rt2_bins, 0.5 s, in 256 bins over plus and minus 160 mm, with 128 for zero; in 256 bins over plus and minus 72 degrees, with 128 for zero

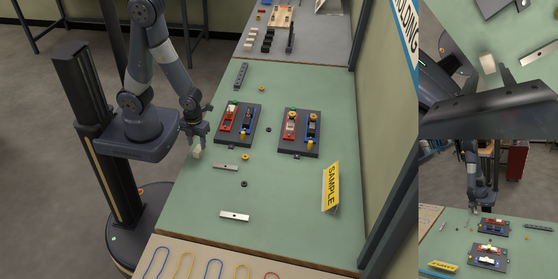R 290 -6 903, 1 0 -100, 97 -23 1, 48. Base. Camera 657 -912 1816, -24 70 -67, 96 27 -6

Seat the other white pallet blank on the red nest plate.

0 129 131 122 128 128 130 143 128 128 128
